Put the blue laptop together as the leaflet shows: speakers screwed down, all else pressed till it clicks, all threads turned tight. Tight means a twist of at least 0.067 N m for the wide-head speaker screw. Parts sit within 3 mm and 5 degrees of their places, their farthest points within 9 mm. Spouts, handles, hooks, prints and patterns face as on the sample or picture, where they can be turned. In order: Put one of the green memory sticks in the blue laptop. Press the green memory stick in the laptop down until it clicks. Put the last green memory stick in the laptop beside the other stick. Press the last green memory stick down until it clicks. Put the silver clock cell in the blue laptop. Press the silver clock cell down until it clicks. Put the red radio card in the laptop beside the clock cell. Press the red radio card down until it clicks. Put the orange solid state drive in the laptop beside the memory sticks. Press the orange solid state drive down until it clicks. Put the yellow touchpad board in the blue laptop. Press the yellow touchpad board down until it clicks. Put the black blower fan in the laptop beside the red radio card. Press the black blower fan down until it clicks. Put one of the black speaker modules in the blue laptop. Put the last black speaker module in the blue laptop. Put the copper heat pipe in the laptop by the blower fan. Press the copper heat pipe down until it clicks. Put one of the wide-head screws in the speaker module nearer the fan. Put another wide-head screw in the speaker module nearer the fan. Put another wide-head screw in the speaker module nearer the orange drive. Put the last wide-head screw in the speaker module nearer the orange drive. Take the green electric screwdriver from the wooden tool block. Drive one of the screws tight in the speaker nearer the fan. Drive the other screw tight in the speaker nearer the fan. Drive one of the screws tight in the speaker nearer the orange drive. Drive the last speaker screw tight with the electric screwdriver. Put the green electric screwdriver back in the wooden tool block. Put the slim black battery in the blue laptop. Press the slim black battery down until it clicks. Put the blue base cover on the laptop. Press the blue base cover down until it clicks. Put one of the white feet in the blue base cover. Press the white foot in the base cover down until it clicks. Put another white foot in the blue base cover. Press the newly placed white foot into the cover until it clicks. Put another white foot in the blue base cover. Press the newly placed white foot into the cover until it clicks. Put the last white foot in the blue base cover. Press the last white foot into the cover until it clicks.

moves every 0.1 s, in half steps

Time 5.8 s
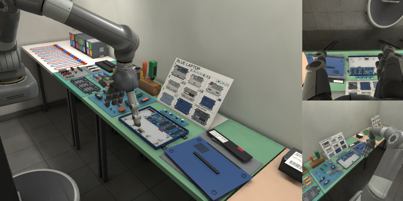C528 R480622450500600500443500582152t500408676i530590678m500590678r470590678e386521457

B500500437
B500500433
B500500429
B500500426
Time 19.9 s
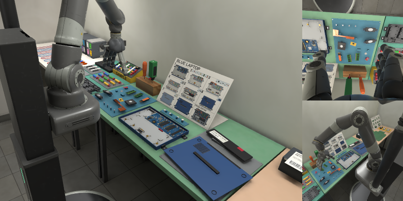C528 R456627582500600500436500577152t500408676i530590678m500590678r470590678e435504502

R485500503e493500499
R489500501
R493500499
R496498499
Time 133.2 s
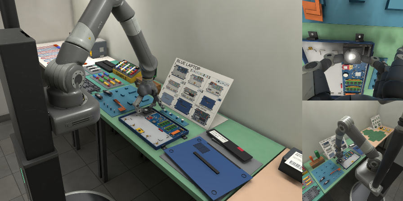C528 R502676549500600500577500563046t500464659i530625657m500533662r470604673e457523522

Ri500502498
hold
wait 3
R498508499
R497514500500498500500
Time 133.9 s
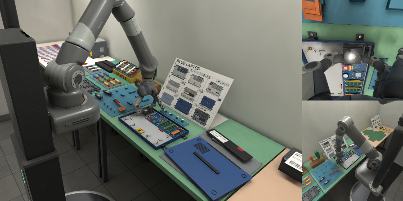C528 R502677549500600500577500563046t500464659i530626656m500533662r470604673e458524522

R497514500
R500510500
hold
hold
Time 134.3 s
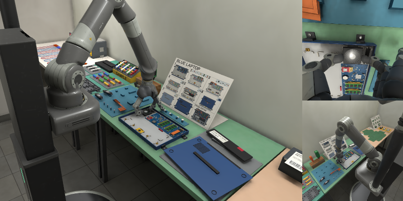C528 R502679549500600500577500564046t500464659i530626656m500533662r470604673e459525523

hold
Rt500503499m500495499r500501499
Rt500499500m500499500r500501500
Rt500499501m500501501
Rr500502499
hold
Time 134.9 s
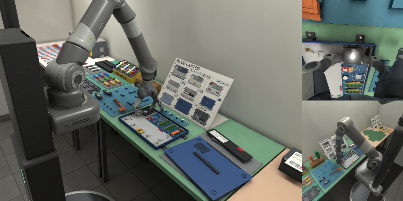C528 R502679549500600500577500564047t500463659i530626656m500533662r470603673e459525523

R500498500t500500501r500501499
R500494500t500500501m500501501r500502499
R500490500r500505497
R500490500t500499500i500499501m500501500r500512492
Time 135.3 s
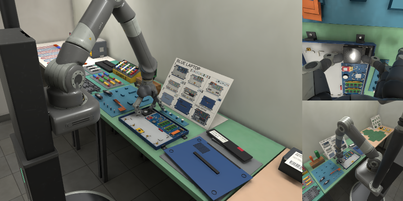C528 R502678549500600500577500564048t500463660i530626656m500534663r470607671e458524523

Rm500501500r500514490
hold
Rm500501500r500509492
Rm500501500
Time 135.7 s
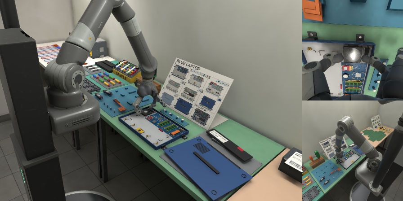C528 R502677549500600500577500564050t500462660i530625656m500535663r470620661e458524523

R505498504r500504496
R514498511500500497500r500503498
R522500517502500494500
R527500524505500494500e501508508
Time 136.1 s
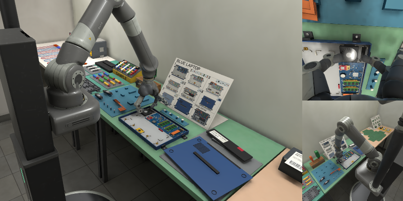C528 R505677551502600501577498564051t500462660i530625657m500536663r470625657e458525523

R527500521505500494500e502508507
R519504515e504508505
R511506509e505506504
R505506504501500498500e505504504
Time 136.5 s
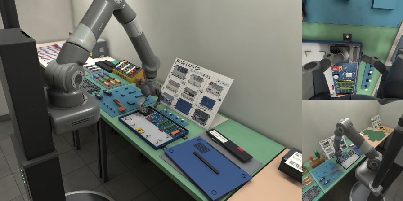C528 R509678555505600503577495564051t500462660i530625657m500536663r470625657e459527525

R501508498e503504502
R500512500
R500516500
R502518501t500499503
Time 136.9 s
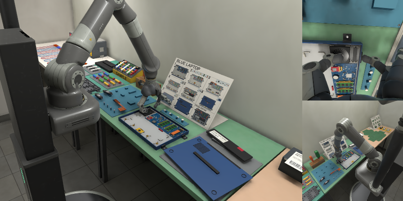C528 R509679555505600503577495564050t500463658i530625657m500536663r470625657e459527525

R502522501
R502524501
R503528502t500498505
R503532502t500497506
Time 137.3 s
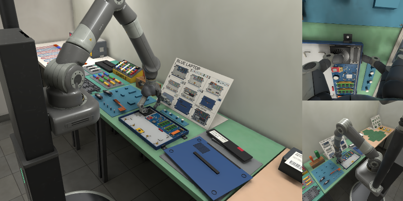C528 R509679555503600502577496564050t500463657i530625657m500536663r470625657e460528526

R503532502t500497507
R503532502
Rt500497508
Rm500501501
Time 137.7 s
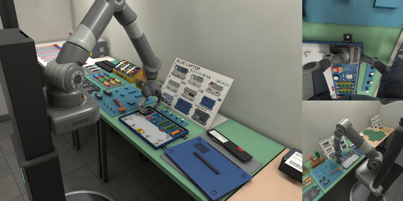C528 R509679555503600501577497564050t500463657i530625657m500536662r470625657e460529526

hold
R503524502t500497507
R503510502
R503490502t500498506
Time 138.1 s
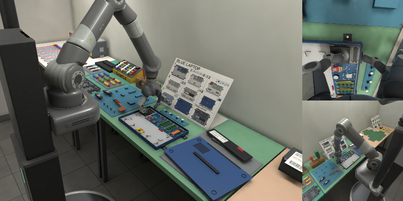C528 R509679555503600501577497564051t500462659i530625657m500537663r470625657e459528526

R502468501
R498458499t500499501
R498460499t500501498
R500478500t500501497
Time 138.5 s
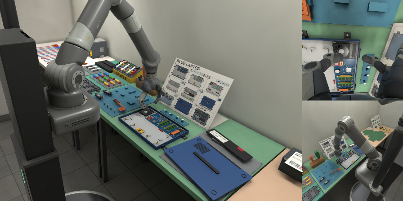C528 R509671555505600503577494564052t500461663i530625657m500537663r470625657e456523522

hold
hold
hold
R485500509500498500500t500507497m500492497
R467500523t500511497m500488497
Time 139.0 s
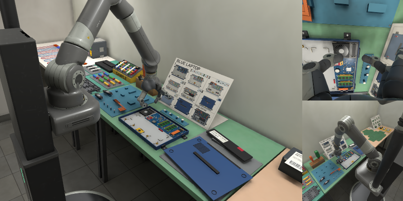C528 R509670555505600503577494564051t500462661i530625657m500536663r470625657e454522522

R446500539499496502500
R428500553499492502500t500507499m500494499
R416502562499492502500t500504500m500499499
R412502564499492502500t500506499i500497502m500495497r500498502
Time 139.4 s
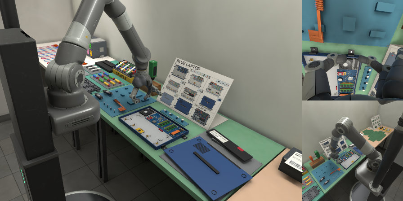C528 R493670567504600503573495568029t500473657i530625657m500525660r470625657e446522526

R412500564499492502500t500501500i500499500m500498500r500500499
R411500562499492502500t500503498i500498502m500491497r500499501e443510524
R411502562499492502500t500509495i500496504m500482492r500496503e443512524
R411502562499492502500t500502499i500500501m500496499r500502498e448514521
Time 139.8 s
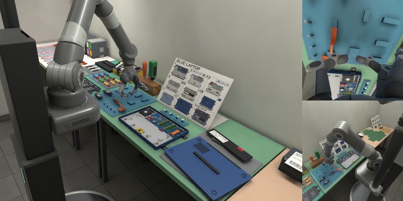C528 R476670579503600502570496572019t500476657i530623658m500519658r470622660e433524531

R412500564500492503500t500497502i500502498m500508504r500503497e452516519
R412500564499492504500
R412502564499492502500i500503497
R415502561499492502500i500505496
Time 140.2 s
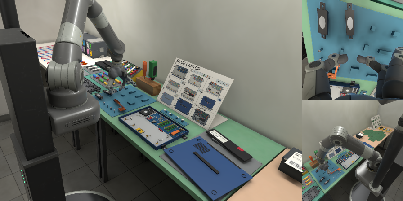C528 R457670593501600501565498576023t500476657i530621660m500521660r470624657e422528536

R425500553500492503500
R441500543500494503500i500502498
R459500529500496503500
R472500519
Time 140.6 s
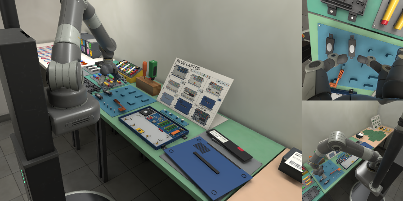C528 R441671604500600500561500579025t500475658i530625657m500523660r470624657e416532539

R488500509
hold
hold
R500500500
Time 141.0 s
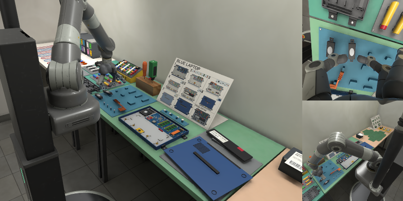C528 R439671606500600500561500579025t500474658i530625657m500523660r470624657e416533539

R500504500
R498518499500498500500
R498532496
R498534496
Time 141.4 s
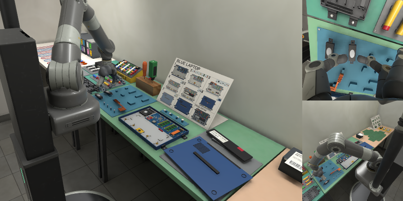C528 R439675605500600500560500580025t500474658i530625657m500523660r470624657e416534540

R500528497
R500514500
R500504500
hold
hold
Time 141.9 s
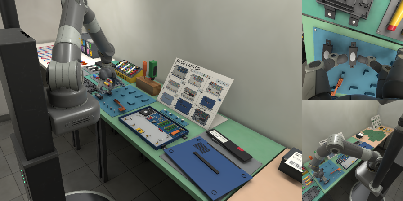C528 R438678605500600500560500580025t500474658i530625657m500523660r470624657e416537542

Rt500505500m500496500
Rm500495500
Rt500505500m500495500
Rt500504500m500496500
Rt500499500m500499500
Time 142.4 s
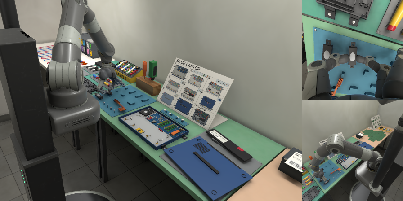C528 R438678605500600500560500580017t500479658i530625657m500519660r470624657e416536542

Rt500501498i500497502m500495497r500497502
Rt500504497i500493506m500491495r500493506
Rt500506496i500493506m500489494r500492506
Ri500492506m500490495r500492506
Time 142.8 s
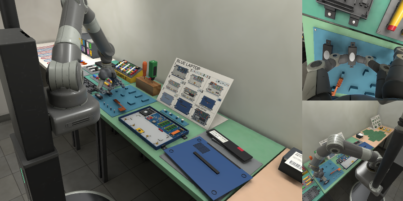C528 R438678605500600500560500580016t500478658i530618662m500518659r470617663e416537542

Rt500507496i500492506m500489495r500492506
Ri500492506r500492505
Ri500492505r500492505
Ri500492505r500492505
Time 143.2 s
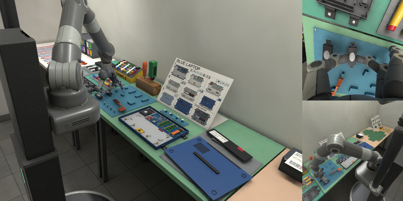C528 R438678605500600500560500580016t500478658i530609669m500518660r470609668e416537542

R501498498i500492505r500492505
R504486495498504499500i500492505r500492504
R507472488498514499500i500493503r500492504
R514472473500534500500i500496502r500493503
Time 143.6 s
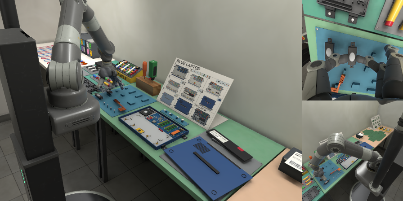C528 R439675603500600500567500575016t500478658i530598675m500518660r470598674e415534540

R523482454500552500500i500497501
R527488445499562502500i500496501e485478481
R529490444499566502500
R529492444497566500500
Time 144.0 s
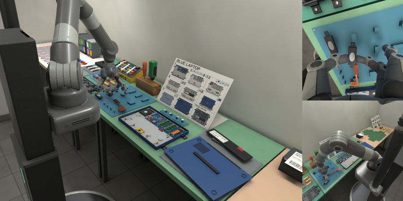C528 R445672593499600500591501541016t500478658i530594676m500518660r470595676e413529536

R531492443497566500500
R530494442497566500500
R530496442497566500500
R530498442497566500500
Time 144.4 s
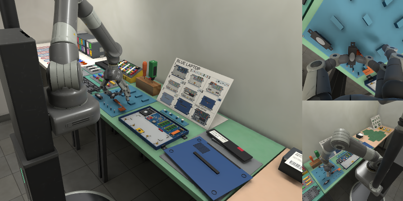C528 R451671580498600499600502490016t500478658i530594676m500518660r470595676e412526533

R529500444497566500500
R529500444497566500500
R530500445496566499500
R531500443496566499500
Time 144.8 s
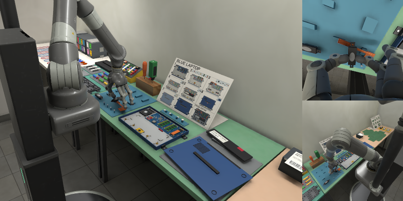C528 R458671568497600498582501442016t500478658i530594676m500518660r470595676e411524531

R530500442496566499500e489504501
R529500444496566499500
R529500444496566499500
R530500442497566498500
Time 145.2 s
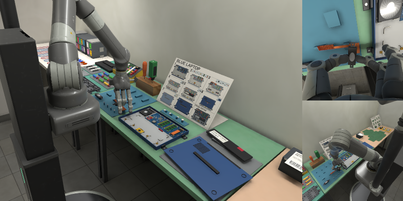C528 R465671553496600497536499407016t500478658i530594676m500518660r470595676e410525531

R530500442497566498500
R530502442496566499500
R530504442496566499500
R530504445494566498500
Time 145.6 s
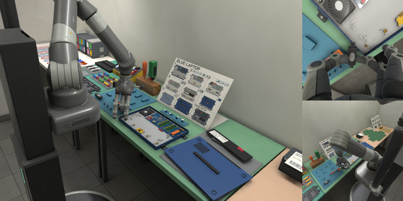C528 R472671541495600497485496401016t500478658i530594676m500518660r470595676e411527533

R529504444494564498500
R530504442494564498500
R531506443494564498500
R526508450496558499500
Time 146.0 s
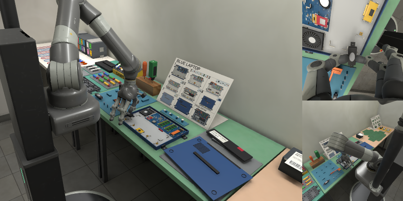C528 R478672528495600495439493421016t500478658i530594676m500518660r470595676e413532538

R520512458497550498500
R514518473497532498500e513528523
R507522485498516499500e510528520
R504516495
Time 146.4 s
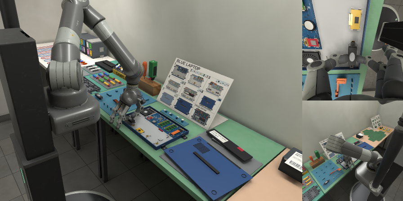C528 R481676523494600495423492436016t500478658i530594676m500518660r470595676e417537542

hold
hold
hold
R498506499
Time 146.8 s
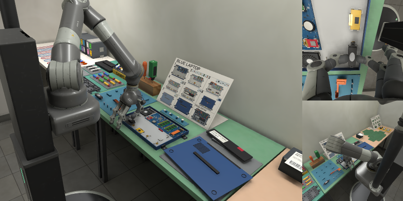C528 R481677523495600495424493436016t500478658i530594676m500518660r470595676e417538543

R497514498
R497514498500502500500
R498510499
R500506500
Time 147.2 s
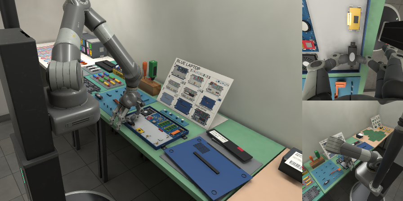C528 R480680523494600495423492437016t500478658i530594676m500518660r470595676e418540544

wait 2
Rt500506497m500492497
Rt500502499m500497499
Rt500499500m500501500
Rt500498500m500502500
Rt500497500m500503500
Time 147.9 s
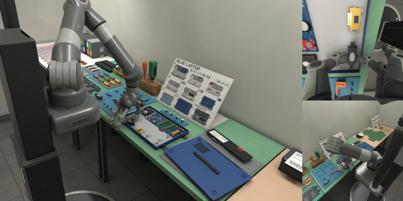C528 R480680523494600495423492436017t500477658i530594676m500518659r470595676e418540544

Rt500498500
Ri500504498m500503501r500504498
hold
Rm500503501
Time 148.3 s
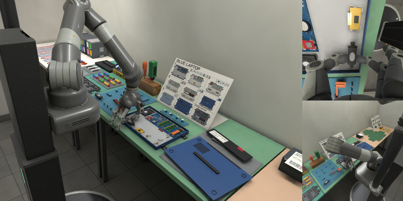C528 R480680523494600495423492436020t500476658i530597675m500519659r470597674e418540544

R498498499
R498496499m500503501
R500492500m500503501
R503490500m500501500
